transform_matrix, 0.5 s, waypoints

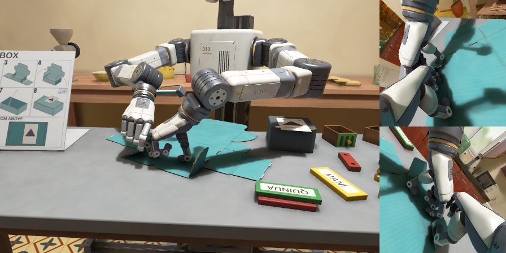R 682 41 26, 26 -1 -97, 79 57 21, 30, tips 16 16 107, 16 77 107, 6 44 75, -10 40 66, -21 39 59. L 653 106 -1, 0 0 -100, -31 95 0, 29, tips 16 -17 107, 16 -77 107, 6 -43 75, -10 -40 67, -22 -39 60. Base. Camera 1151 444 287, -83 -46 -31, -49 87 1
right matrix: -0.553 0.793 0.257 0.682 0.819 0.574 -0.008 0.041 -0.154 0.206 -0.966 0.026; gripper: 0.030; thumb: 0.016 0.016 0.107; index: 0.016 0.077 0.107; middle: 0.006 0.044 0.075; ring: -0.010 0.040 0.066; little: -0.021 0.039 0.059
left matrix: -0.951 -0.308 0.003 0.653 -0.308 0.951 0.004 0.106 -0.004 0.003 -1.000 -0.001; gripper: 0.029; thumb: 0.016 -0.017 0.107; index: 0.016 -0.077 0.107; middle: 0.006 -0.043 0.075; ring: -0.010 -0.040 0.067; little: -0.022 -0.039 0.060
base: 0.000 0.000 0.000

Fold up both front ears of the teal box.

right matrix: -0.697 0.668 0.260 0.678 0.702 0.710 0.057 0.013 -0.147 0.222 -0.964 0.057; thumb: 0.017 0.016 0.107; index: 0.016 0.078 0.107; ring: -0.010 0.040 0.067
left matrix: -0.960 -0.279 -0.001 0.649 -0.279 0.960 0.016 0.105 -0.004 0.016 -1.000 -0.003; gripper: 0.035; thumb: 0.015 -0.015 0.107; index: 0.015 -0.084 0.110; ring: -0.010 -0.041 0.066; little: -0.021 -0.039 0.059
